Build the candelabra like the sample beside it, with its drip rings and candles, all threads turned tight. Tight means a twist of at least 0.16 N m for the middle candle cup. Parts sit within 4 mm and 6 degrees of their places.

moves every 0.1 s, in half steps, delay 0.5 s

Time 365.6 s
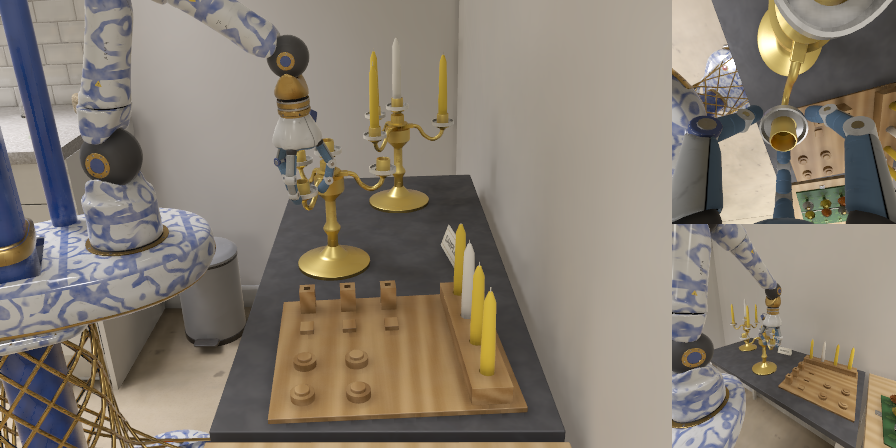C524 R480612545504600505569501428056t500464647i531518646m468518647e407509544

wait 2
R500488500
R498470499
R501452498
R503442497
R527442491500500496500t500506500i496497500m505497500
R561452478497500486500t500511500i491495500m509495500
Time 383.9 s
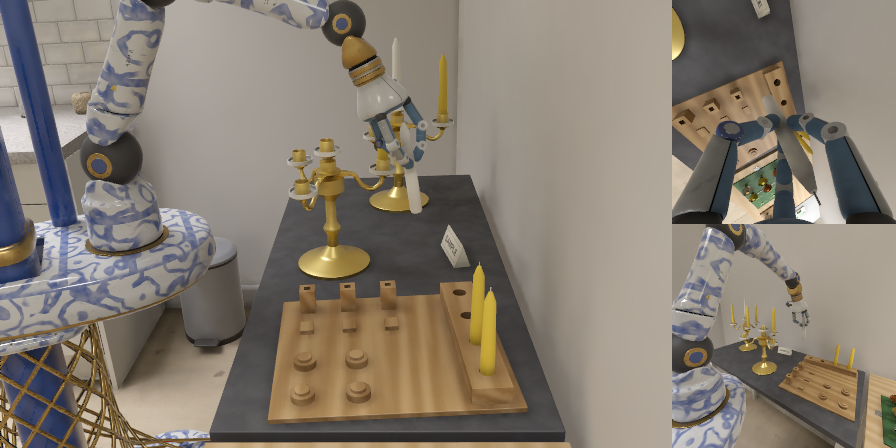C524 R526590526541590488560463429013t500486646i510506645m485509647e422514542

R435442585504474508500i483493490
R431446588
R435456585501496503500
R453490564
R471522538
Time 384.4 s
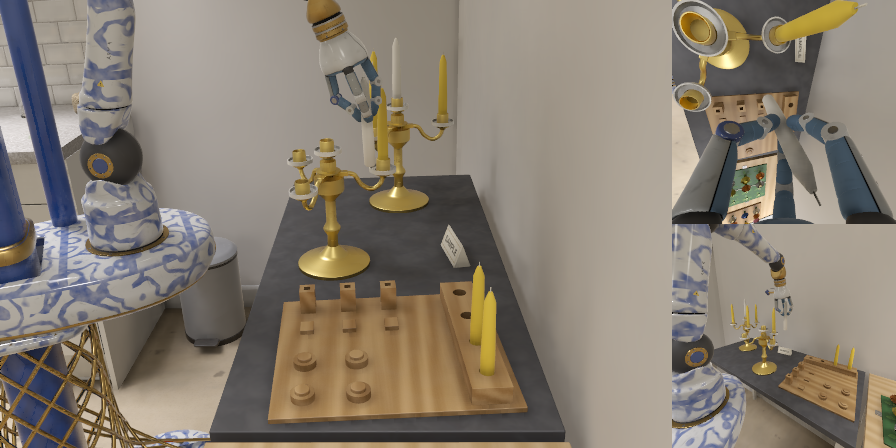C524 R509575548534594502586470458013t500486646i510506645m485509647e406509546

R490526515t500514493i486495493m520488488
R496510505t500511494i489497494m517489490
hold
R500500500i488496494
hold
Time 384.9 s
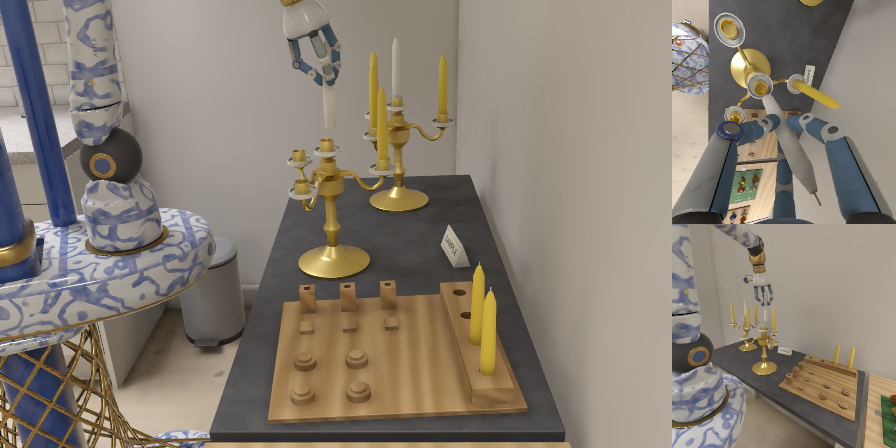C524 R493564569531595507591473468013t500486646i510506645m485509647e394508548

hold
hold
R500500500498500499500
R502502501496500499500
R501506503494500498500
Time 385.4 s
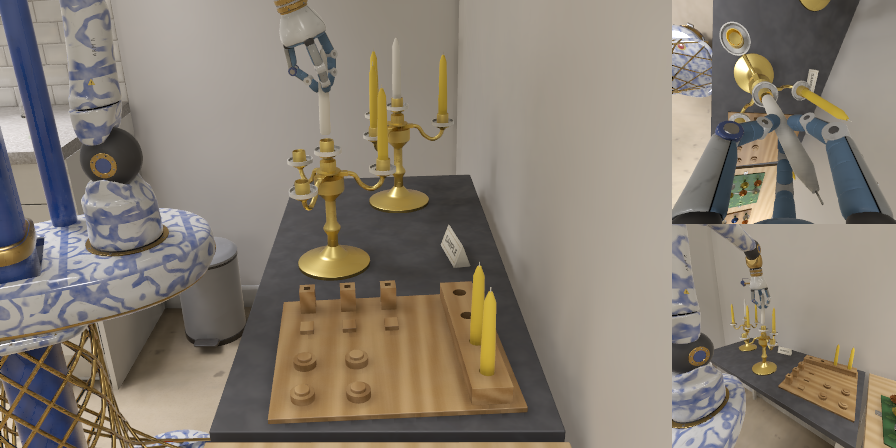C524 R491567571531595507591473468013t500486646i511507646m485510647e393508548

R501506503
R499506502
R500508500i488497494m518488489
R500510500
R500512500
R500512500
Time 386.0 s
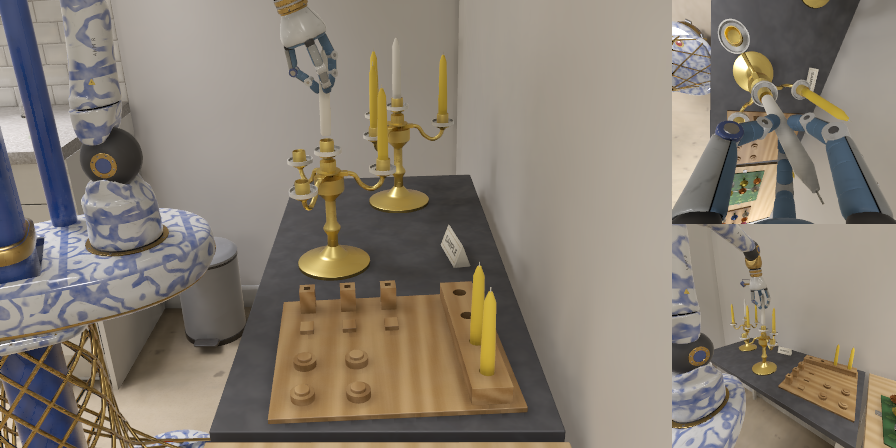C524 R491568571531595505591472469013t500486646i511507646m485510647e393508548

R500510500
R500510500
R500510500
R500510500
R500510500
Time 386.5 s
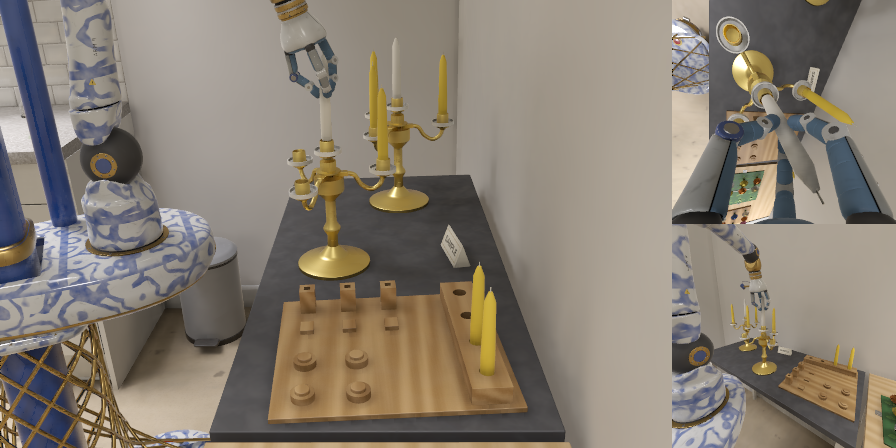C524 R492570571532595505591471469013t500486646i511507646m485510647e393508548

R500510500
R500510500
R500510500
R500512500
R500508500
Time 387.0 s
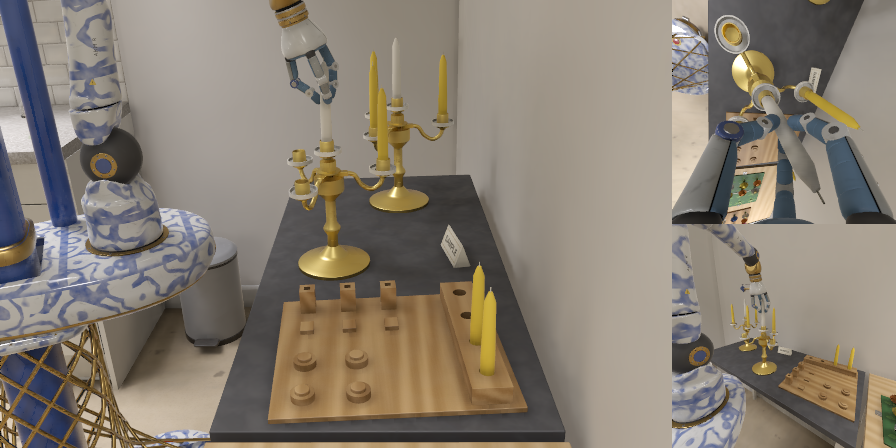C524 R492573571532595505591471469013t500486646i511507646m485510647e393508548

Rt500512494i487496494m519487488
Rt500513493i485495493m520486486
R500500500t501515493i483494492m522485485
Rt501515492i482493491m523484484
hold
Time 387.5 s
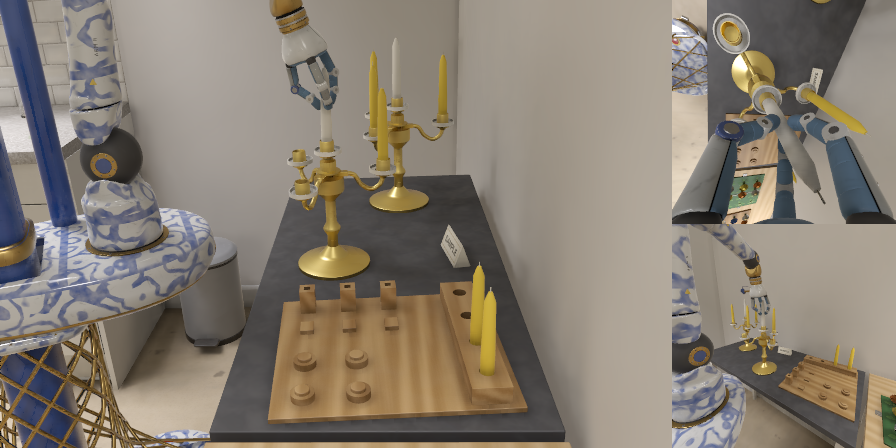C524 R492576571532595505591471469013t500487646i511507646m486510647e394508548

hold
Rt500508496i491497496m512492493
Rt500501500i500500501m501500500
Rt500499500i501501500m499500500
Rt500498500i501501500m499500500
Rt500498499i502501499m499500499
Rt500497500m498501500
Rt500490500i509505500m493503499
Rt500489501i510505501m491504500
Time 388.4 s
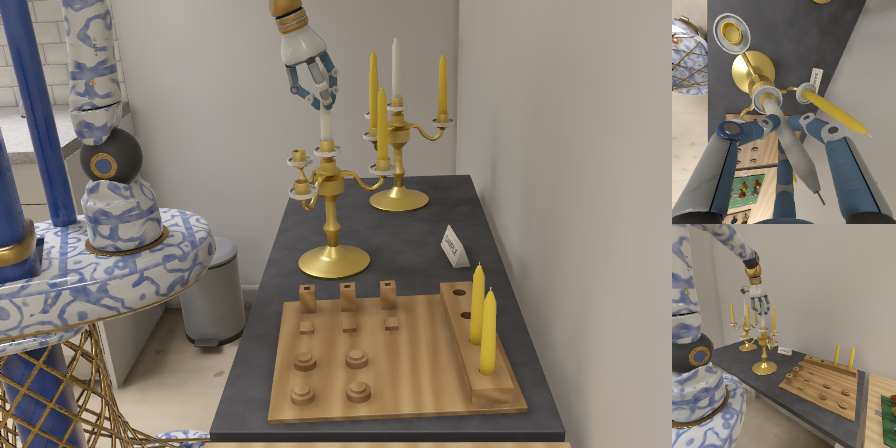C524 R491576571532595505591471469015t500486646i511508647m484511647e393508548

Rm494502500
Ri505502500m498500500
hold
hold
hold
hold
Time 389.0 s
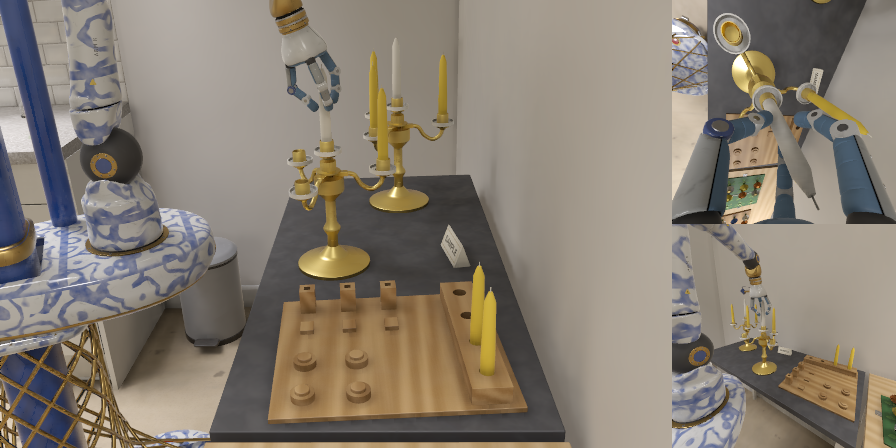C524 R492576571531595505591471469034t500475646i520512647m477514646e393508548

hold
hold
R500488500t500496500i504502500m497502500
R502470501
R502450501
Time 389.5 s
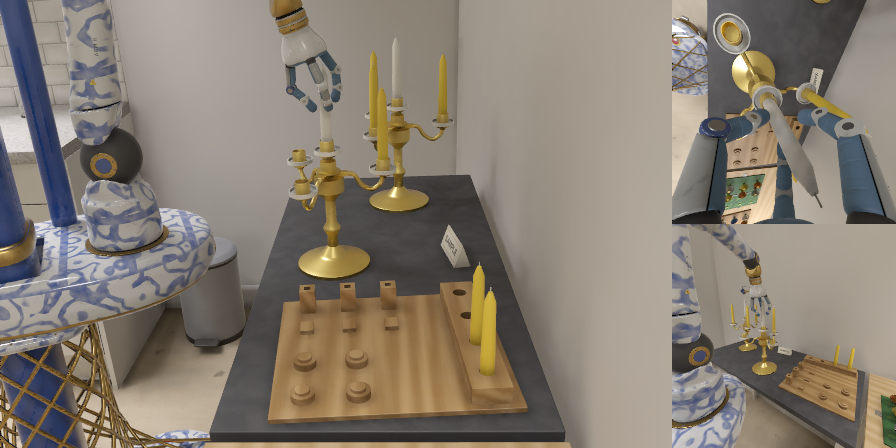C524 R492576571532595505591471469038t500473647i523513646m476514646e393508548

R503434499
R501424498
R500416500
R507410492
R518404475
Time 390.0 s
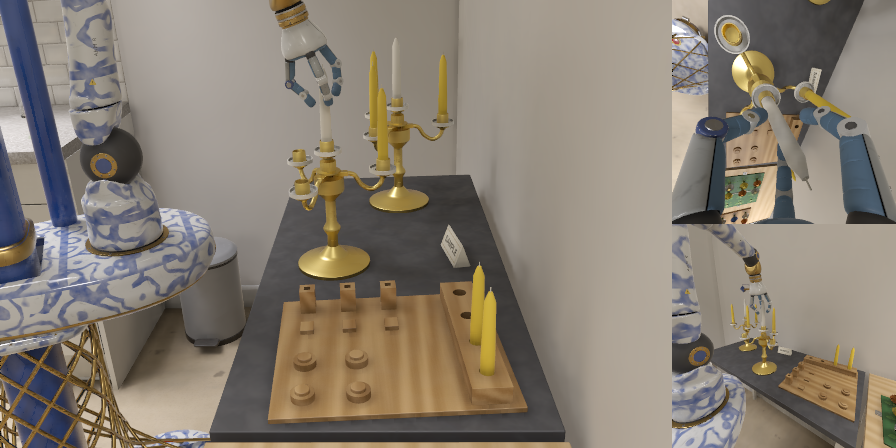C524 R492572571532595505591471469044t500470647i526515646m474515647e393508548

R532424448498502499500
R545466419498504495500
R554506400496508488500
R553530396495512479500
R552546400494518470500
